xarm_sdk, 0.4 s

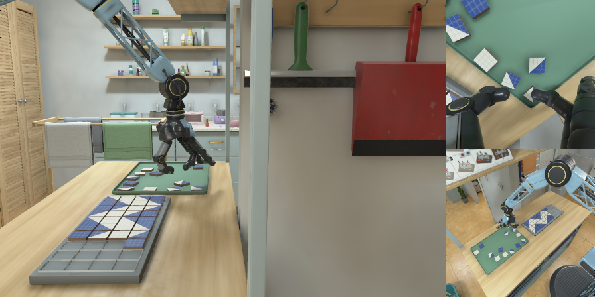R 770 352 68, 3 3 -100, 67 74 4, 38, tips 0 -32 158, 30 119 162, 0 30 160, -30 122 159. Camera 1041 -839 364, -10 98 -18, 99 10 0
arm.set_servo_cartesian([770.3, 352.1, 68.4, 177.7, 0.2, 138.0])
arm.set_gripper_position(213)
arm.move_thumb(0.0, -31.8, 157.5)
arm.move_index(30.3, 119.0, 162.0)
arm.move_middle(0.0, 29.6, 159.8)
arm.move_ring(-30.3, 122.1, 159.3)

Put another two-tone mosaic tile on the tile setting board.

arm.set_servo_cartesian([768.5, 405.3, 51.3, 177.9, 0.2, 141.2])
arm.move_thumb(0.0, -31.2, 157.6)
arm.move_index(30.3, 124.2, 156.6)
arm.move_middle(0.0, 29.7, 159.7)
arm.move_ring(-30.3, 125.4, 156.1)
